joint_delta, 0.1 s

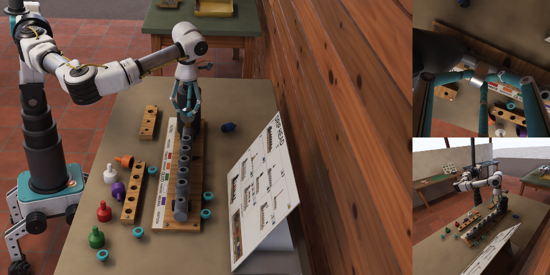R joints 99 74 -80 83 -90 102 -54, 530 -471 155, 1 3 -100, -44 -90 -3, 13, tips 0 -21 198, 6 8 196, -4 8 196. Torso joints 271. Base. Camera 132 -1836 1024, 27 78 -56, 95 -31 2

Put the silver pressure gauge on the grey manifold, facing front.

R531508464520504488847498t500525492i484480490m515480491 T497 B500500500
